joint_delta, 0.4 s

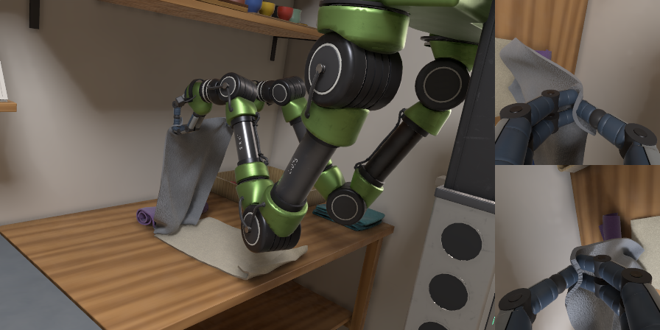R joints -18 20 128 -22 -69 -165, 641 -110 334, 65 0 -76, -76 8 -65, 0, tips 0 -5 142, 12 6 144, -12 6 145. L joints -19 20 126 -24 -68 -163, 649 97 326, 65 0 -76, 76 8 65, 0, tips 0 5 142, 12 -8 144, -12 -7 144. Torso joints 588. Base. Camera -284 892 533, 62 -75 -23, -74 -66 13

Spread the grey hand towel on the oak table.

R486450532495462507500t500517491i500486493m500485493 L489453533499459504500t500484491i500513494m500514493 B500500500
